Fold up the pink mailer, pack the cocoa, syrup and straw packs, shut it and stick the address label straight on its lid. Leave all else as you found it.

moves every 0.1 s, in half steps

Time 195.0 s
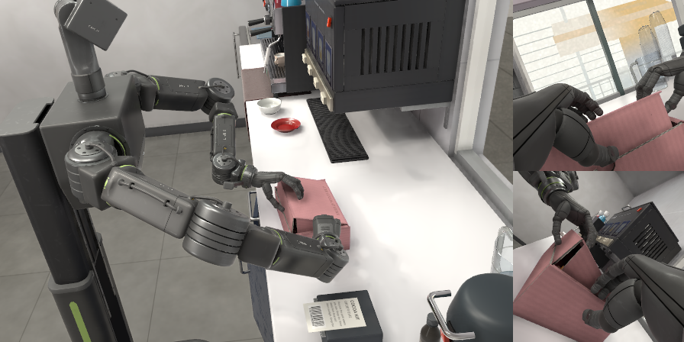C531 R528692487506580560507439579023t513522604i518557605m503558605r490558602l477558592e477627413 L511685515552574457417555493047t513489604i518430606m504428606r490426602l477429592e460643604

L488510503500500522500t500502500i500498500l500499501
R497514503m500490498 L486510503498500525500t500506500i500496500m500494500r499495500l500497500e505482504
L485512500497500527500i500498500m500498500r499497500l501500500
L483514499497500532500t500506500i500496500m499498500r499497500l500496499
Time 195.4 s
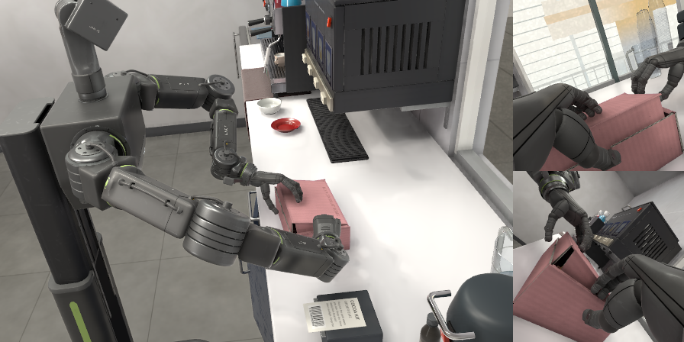C531 R528692487506580560507440579023t513522604i518557605m504557605r490558602l477558592e477627412 L508687515541580456410542493058t513494605i518426606m504421606r490419602l477424591e461641604

L481516498497500533500r499499500
Rm500490498 L485522500497500533500l499497499
L489524500497500527500m500501500r499502500l500499500
L496518500499500517500m500501500r499504501
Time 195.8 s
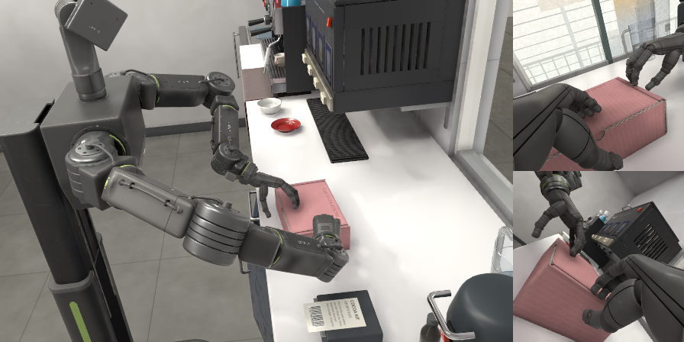C531 R528692487506580560507440579023t513522604i518557605m503557605r490558602l477558592e477627412 L505691515525586455403524492063t513497605i518424606m503421605r489416601l477422591e461639605

L498510499m500502500r499505501
Lm500504500r499508502
Rm501490499 Lm500505500r498509502
L500510500498500504500r498510502
R498512499 L498510499m499505500r498511502
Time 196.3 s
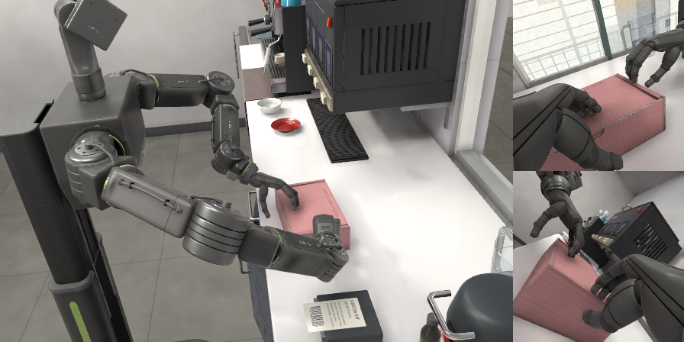C531 R528692487506580560507440579023t513522604i518557605m503557605r490558602l477558592e477627413 L505691515524586455403522492062t513497605i518424606m504422605r490415601l477422591e461639605

R499496493 L496508498r498512502
R497478481499502502500m501489498e484492476 L492506499r498513502e503496497
R487462464506512501500 L488504497m499505500r498514502
R474452448516522498500m500501499 L484496497r498515502
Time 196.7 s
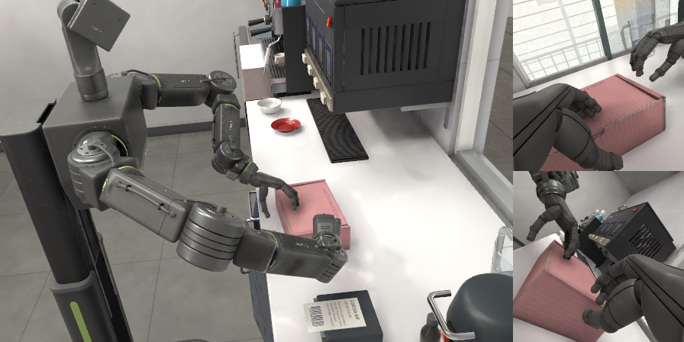C531 R528688483508579561511438578018t513522604i518557605m504547604r490558602l477558592e474626408 L504691515523586455403522492062t513497605i518424606m503423605r490415602l477422591e462638605

R462450436523530497500m499508501 L482464497498500510500r498516501
R456452434528534496500m499509501 L485432500500500515500t500497500i500502500m500504500r499509501l500501501
R458454434528536496500 L499424513505510515500t500495500i500507500m501506500r500502499l500507501e503424519
R458456434528536496500 L509440530511520511500i500504500r501503499l500504501
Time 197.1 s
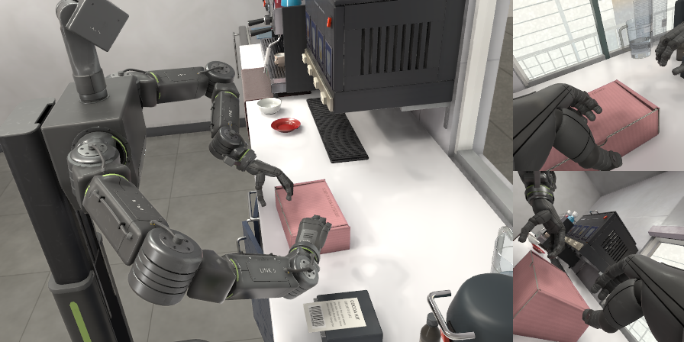C531 R521680471524568569525427563022t513522604i518557605m503556605r490558602l477558592e458626393 L502681516515588456401515495053t513494605i518428606m503430605r489427602l478427592e462631607

R460458435528536496500 L518464545517530507500t500495500i500504500l500504500
R458460434528536496500 L521480552520534504500t500496500i500504500m500501500r501504500l499500499
R459468433526536496500 L524488556521536502500t500495500i500502500m500501500l499501499
R459478428523538497500 L524490556521538502500t501484498i500508499m500505499l499499498
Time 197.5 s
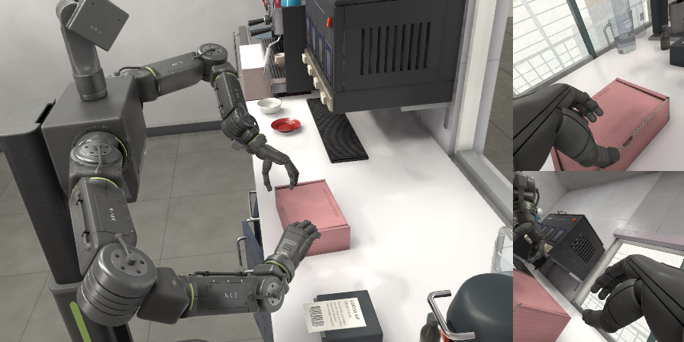C531 R514672459542556572535417544022t513522604i518557605m503557605r490558602l477558592e441626384 L506678525505593465402511518044t513489605i518431606m504433605r490432602l478432594e459619613

R459494422519540497500 L526490557521538502500t500497500i500502500m500501500l499497498e485426511
R459506417514542497500 L527490555523538501500t500503500m500499500l500499499e492424499
R460516416510544498500 L527490555523538501500i500497500l500499499e493430495
R461522414510544498500 L524490556523538501500e495442491
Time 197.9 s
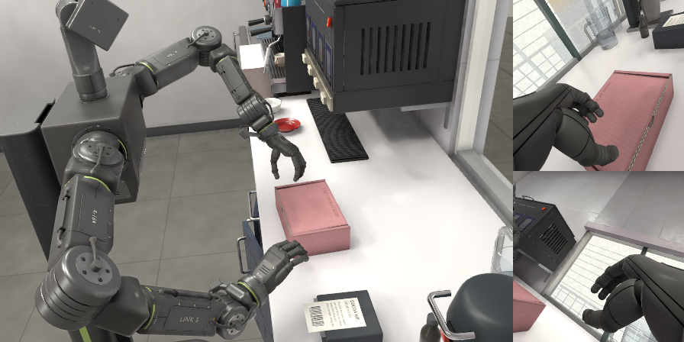C531 R508673444560549563543414526022t513522604i518557605m503557605r490558602l477558592e428623381 L511676535496597478409506542043t513488604i518433605m504433605r490432602l477431592e456606614

R461524414508544497500 L524490556523536501500i500499500e494454493
R462526416508544497500 L524492551522534500500e495470496
R463526419507544499500 L516494535514524502500
R469530424508540497500 L506496518506514501500
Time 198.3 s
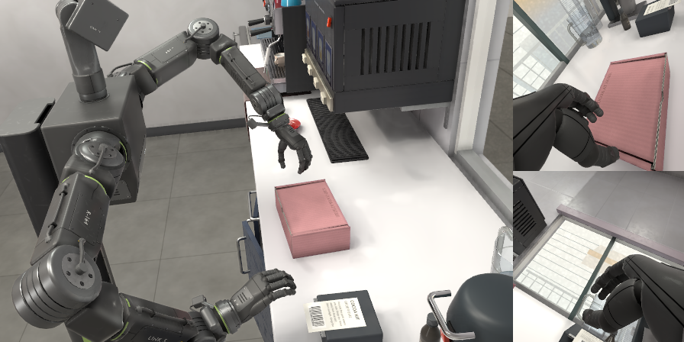C531 R502678428576545547547412509022t513522604i518557605m503557605r490558602l477558592e422621379 L515675543493599490418500558044t513489604i518432605m504433605r490432602l477430591e455600613

R490542448506528496500
R511554474502516494500
R528562496501506492500
R531562504501502492500
